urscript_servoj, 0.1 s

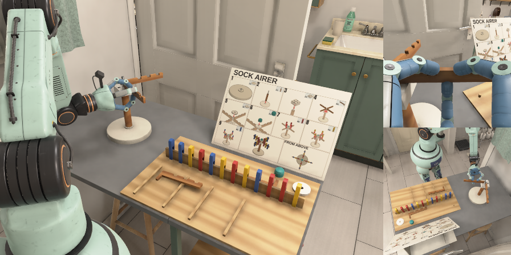R joints -22 47 114 -109 87 -75, 562 -24 1043, 66 -75 0, -66 -57 -49, 23, tips 0 -21 131, 16 9 132, -17 10 131. Torso joints 315. Base. Camera -402 -337 1540, 83 10 -55, 12 -99 0
servoj([-0.3801, 0.8207, 1.9928, -1.9056, 1.5198, -1.3069])
rq_move(213)
set_thumb([0.000, -0.021, 0.131])
set_index([0.016, 0.009, 0.132])
set_middle([-0.017, 0.010, 0.131])
set_torso([0.315])
set_base([0.000, 0.000, 0.0000])

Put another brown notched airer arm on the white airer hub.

servoj([-0.3813, 0.8313, 1.9829, -1.8964, 1.5244, -1.2807])
rq_move(240)
set_thumb([0.000, -0.020, 0.130])
set_index([0.014, 0.008, 0.131])
set_middle([-0.015, 0.009, 0.130])
set_base([0.000, 0.000, -0.0004])
